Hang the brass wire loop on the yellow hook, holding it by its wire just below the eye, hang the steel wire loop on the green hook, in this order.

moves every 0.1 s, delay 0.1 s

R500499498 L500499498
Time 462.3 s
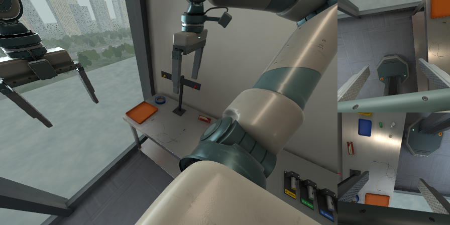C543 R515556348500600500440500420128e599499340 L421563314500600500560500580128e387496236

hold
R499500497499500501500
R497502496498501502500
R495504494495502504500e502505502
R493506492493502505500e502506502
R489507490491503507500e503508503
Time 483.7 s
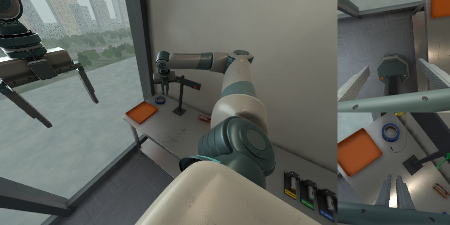C543 R492614415503594533600495507014e574546374 L421563314500600500560500580128e387496235

R511537450492542502500
R511537453492542503500
R512539454493542504500
R512539457494541505500
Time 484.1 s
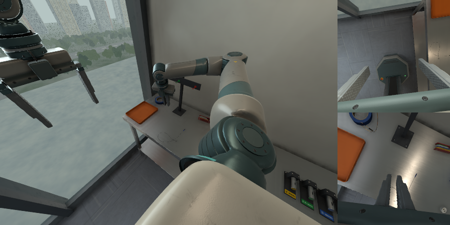C543 R496627399513597520591496459014e570547376 L421563314500600500560500580128e387496235

R512540458495541506500
R511541461495541506500e507509498
R511542463496542506500e507509498
R510542465497542507500e507509497
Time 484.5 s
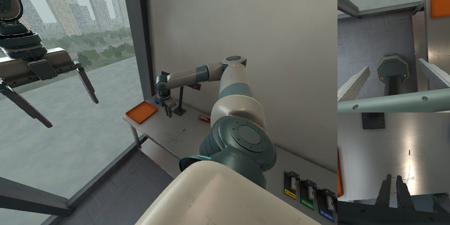C543 R500642385514599507561498421014e572552375 L421563314500600500560500580128e387496235

R510542467498542507500
R510542470499541507500
R510542473500541506500
R508542476501541506500
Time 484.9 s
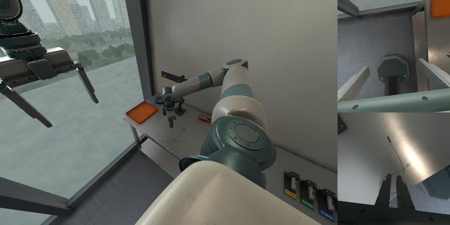C543 R503657375508600500515499401014e575555374 L421563314500600500560500580128e387496235

R507541480501540505500
R505539483501538505500
R503531488501531504500
R502522493501523503500
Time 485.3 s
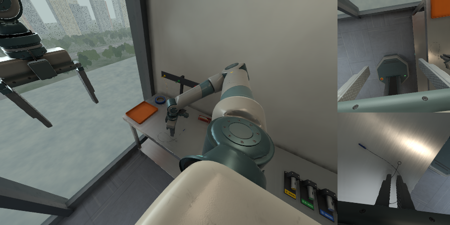C543 R505671368502600499469500405014e576558373 L421563314500600500560500580128e387496235

R501512496501513501500
hold
hold
hold
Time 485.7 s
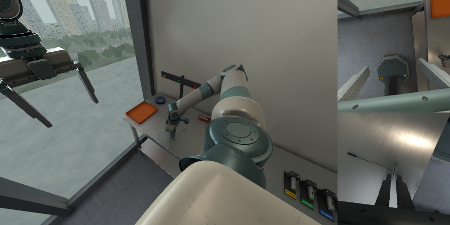C543 R506676367500600500454500411014e575560373 L421563314500600500560500580128e387496235

hold
R507503495500501500504
R514507492500502500500
R520511488500503500500
R520512488500503501500
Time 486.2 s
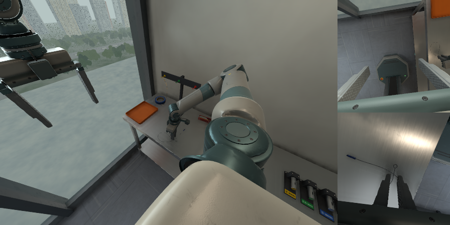C543 R508677366500600500453500412018e577561373 L421563314500600500560500580128e387496235

R517512489
R511512493500501500500
R505510496
R501507498
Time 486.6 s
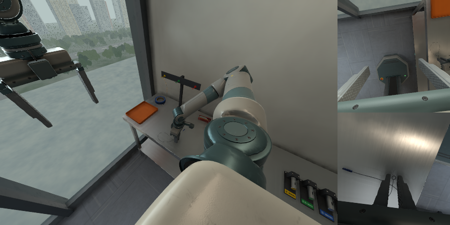C543 R513681363500600500451500413018e580561371 L421562314500600500560500580128e387496235

R498503499
R497501501
R494499503
R492499504
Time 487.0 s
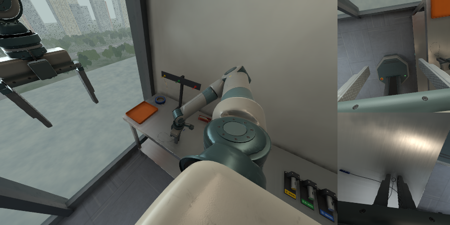C543 R513684363500600500451500413018e578562372 L421563314500600500560500580128e387496235

R490498504
R490499504
R490499504
R491499504
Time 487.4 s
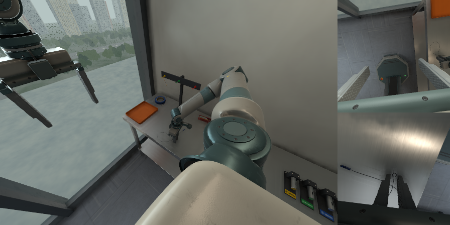C543 R510684365500600500451500413018e576563373 L421563314500600500560500580128e387496235

R493499504
R494499503
hold
hold
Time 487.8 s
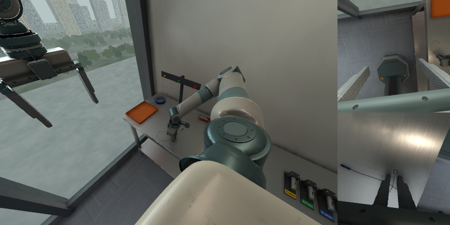C543 R508684367500600499451500413018e573563374 L421563314500600500560500580128e387496235

hold
hold
hold
hold
